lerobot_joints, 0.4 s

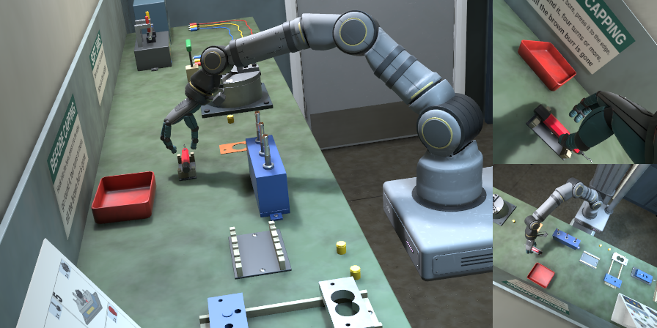R joints 47 43 30 67 -4 41 -28, 604 -224 62, 0 0 -100, 100 1 0, 32, tips 12 17 105, 18 61 106, 4 62 106. Torso joints 465. Base. Camera 513 1243 685, -3 -90 -42, -99 8 -11
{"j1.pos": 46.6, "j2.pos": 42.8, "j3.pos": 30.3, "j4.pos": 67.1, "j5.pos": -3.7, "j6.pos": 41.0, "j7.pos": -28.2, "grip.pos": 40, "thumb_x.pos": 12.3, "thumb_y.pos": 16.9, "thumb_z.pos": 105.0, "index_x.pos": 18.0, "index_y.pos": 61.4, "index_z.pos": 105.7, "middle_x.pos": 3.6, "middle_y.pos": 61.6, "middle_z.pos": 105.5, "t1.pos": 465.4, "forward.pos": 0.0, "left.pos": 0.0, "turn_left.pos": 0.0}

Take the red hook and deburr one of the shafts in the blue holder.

{"j1.pos": 46.7, "j2.pos": 44.1, "j3.pos": 30.0, "j4.pos": 70.0, "j5.pos": -3.8, "j6.pos": 37.0, "j7.pos": -28.8, "grip.pos": 15, "thumb_x.pos": 12.4, "thumb_y.pos": 26.1, "thumb_z.pos": 105.0, "index_x.pos": 18.0, "index_y.pos": 49.8, "index_z.pos": 105.8, "middle_x.pos": 3.6, "middle_y.pos": 51.7, "middle_z.pos": 105.5, "t1.pos": 465.4, "forward.pos": 0.1, "left.pos": -0.1, "turn_left.pos": 0.0}
